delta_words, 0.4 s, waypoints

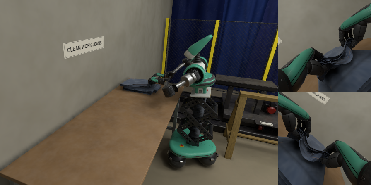R 196 722 2097, -65 76 1, -76 -65 0, 4, tips 16 40 124, 22 61 127, 4 57 126, -13 51 122, -27 52 109. L 155 718 1978, -50 76 42, 58 65 -49, 2, tips 21 -41 124, 23 -60 127, 4 -57 125, -12 -51 119, -28 -53 109. Base. Camera 1620, 1 39 92, 100 -4 0

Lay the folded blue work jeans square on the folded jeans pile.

R right 5 down 4 near 1 tipaway 0 close 4t504538479i497474489m500488494r500499500l500500500 L right 4 down 5 near 1 tipaway 0 close 2t500461477i497526488m501511495r500499501 B500500500
